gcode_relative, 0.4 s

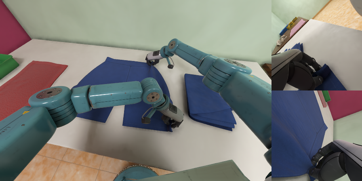R 744 -225 818, 40 -12 -91, 42 90 7, 2, tips 16 38 123, 25 54 123, 4 57 124. L 325 -192 814, 0 -1 -100, 36 93 -1, 0, tips 15 -43 121, 26 -55 124, 4 -56 123. Base. Head -10 52. Camera 168 -13 1288, 61 -11 -79, -17 -99 0

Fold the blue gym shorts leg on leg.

T1 G91 G1 X0.0 Y0.0 Z0.0 A0.0 B0.0 C0.0 S0.0
T1 M100 (thumb) 0.4 0.9 0.1
T1 M100 (index) -0.5 -1.0 0.1
T2 M100 (thumb) 0.5 -1.1 -0.2
T2 M100 (middle) 0.6 2.0 -0.1
